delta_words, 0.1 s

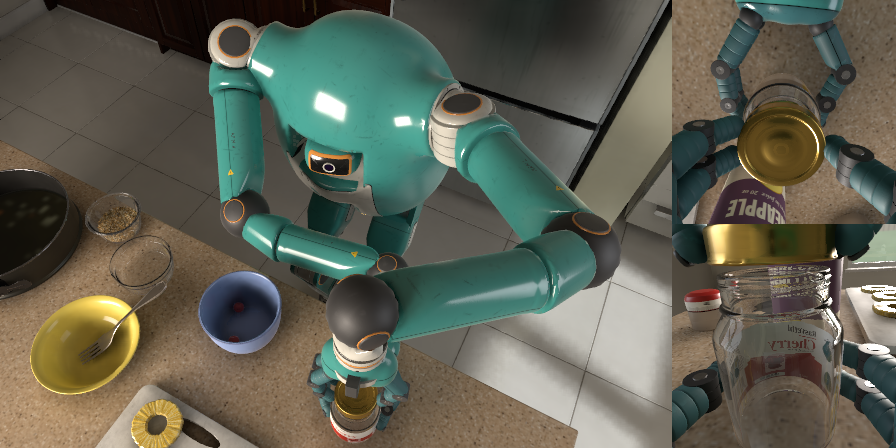R 21 777 232, -27 9 -96, -96 1 27, 62, tips 0 -42 145, 12 37 146, -12 38 146. L 24 693 233, 1 100 -1, 97 -1 -25, 52, tips 0 34 145, 12 -34 146, -12 -35 146. Camera 816, -1 80 60, 100 1 0

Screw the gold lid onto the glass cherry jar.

R tipaway 0 close 15t500526495i500479496m500479495 L down 5 tipaway 0 close 15t500475493i500520496m500521496
